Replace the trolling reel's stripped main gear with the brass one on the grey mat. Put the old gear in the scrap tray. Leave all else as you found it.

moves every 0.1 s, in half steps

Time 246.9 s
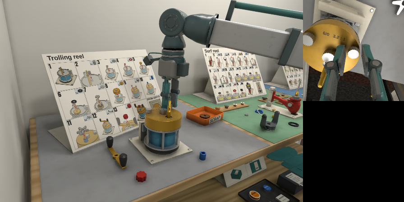C518 R516550396500600500563500577027e539497387

hold
R500500500500500500483
hold
hold
hold
hold
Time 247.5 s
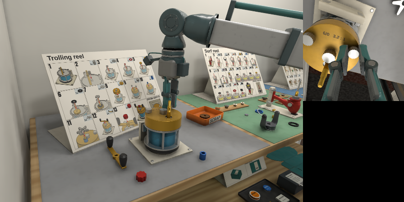C518 R516550396500600500563500578017e539497387

hold
hold
R500500500500532500500
R500500500500576500500
R500500500500612500500
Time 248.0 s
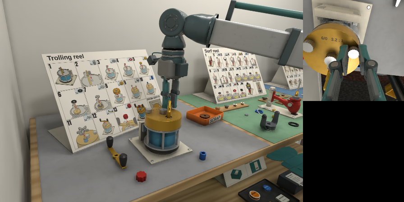C518 R516550396500600500581500559016e539497387

R500500500500628500500
R500500500500634500500
R500500500500634500500
R500500500500634500500
R500500500500634500500
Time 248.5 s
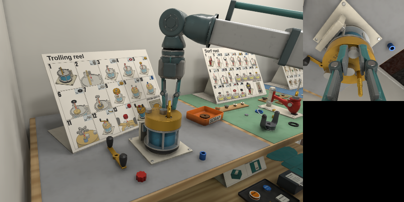C518 R516550396500600500593500464016e539497387

R500500500500636500500
R500500500500636500500
R500500500500636500500
R500500500500634500500
R500500500500634500500
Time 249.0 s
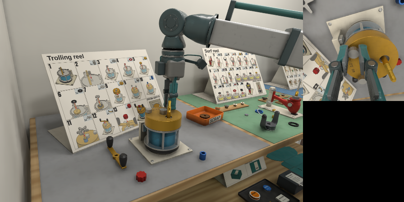C518 R516550396500600500519500402016e539497387

R500500500500634500500
R500500500500636500500
R500500500500636500500
R500500500500636500500
R500500500500634500500
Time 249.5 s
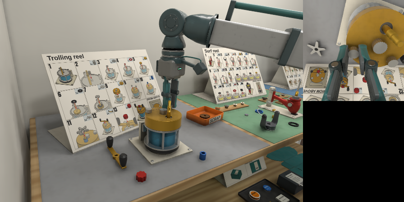C518 R516550396500600500427500432016e539497387

R500500500500634500500
R500500500500634500500
R500500500500636500500
R500500500500636500500
R500500500500636500500
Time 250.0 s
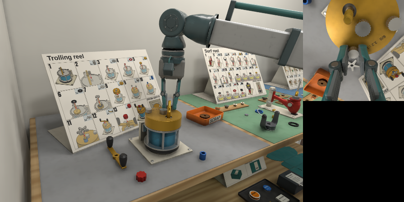C518 R516550396500600500403500526016e539497387

R500500500500634500500
R500500500500634500500
R500500500500634500500
R500500500500636500500
R500500500500634500500
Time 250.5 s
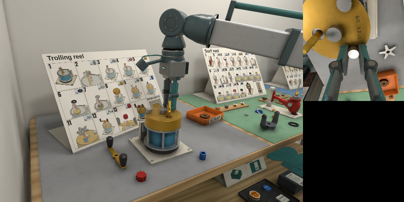C518 R516550396500600500471500596016e539497387

R500500500500606500500
R500500500500568500510
R500500500500534500500
hold
hold
